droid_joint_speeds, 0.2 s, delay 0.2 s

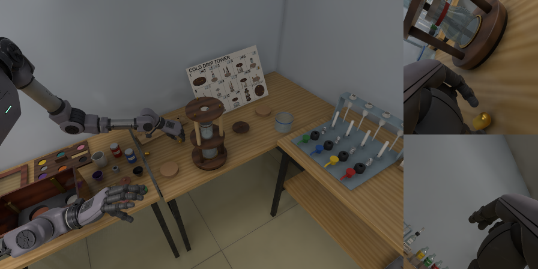R joints -35 12 138 146 8 -149, 399 -185 339, 87 -8 -49, 50 20 84, 96, tips 15 -12 123, 26 105 124, 5 106 125, -16 106 122, -40 102 103. L joints 5 11 72 20 -32 -39, 517 376 31, 21 28 -94, -91 41 -8, 18, tips 15 -23 124, 22 -70 125, 5 -43 74, -11 -40 66, -27 -37 60. Torso joints 548. Base. Camera 593 -565 925, 4 73 -69, 99 -14 -10

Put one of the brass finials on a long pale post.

[0.00, 0.00, 0.00, 0.00, 0.00, 0.00, 0.00, 0.000, 0.000, 0.000, 0.000, 0.000, 0.000, 0.000, 0.000, 0.000, 0.000, 0.000, 0.000, 0.000, 0.000, 0.000, 0.01, 0.00, -0.03, 0.02, 0.02, -0.02, 0.80, 0.000, 0.000, 0.000, 0.000, 0.000, 0.000, 0.000, 0.000, 0.000, 0.000, 0.000, 0.000, 0.000, 0.000, 0.000, 0.000, 0.000, 0.000, 0.00]
